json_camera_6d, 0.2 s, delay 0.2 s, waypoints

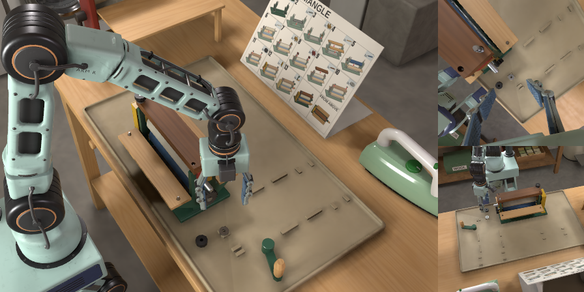R 11 118 1175, 0 66 75, 99 -11 9, 82. Base. Camera 1112, 0 -66 -75
{"arm": {"position": [0.011, 0.118, 1.175], "rotation": [-0.137, -0.747, 0.651, 0.991, -0.106, 0.088], "gripper": 0.082}, "base": [0.000, 0.000, 0.000]}

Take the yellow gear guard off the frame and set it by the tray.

{"arm": {"position": [0.004, 0.071, 1.137], "rotation": [0.162, -0.744, 0.648, 0.987, 0.120, -0.108], "gripper": 0.082}, "base": [0.000, 0.000, 0.000]}
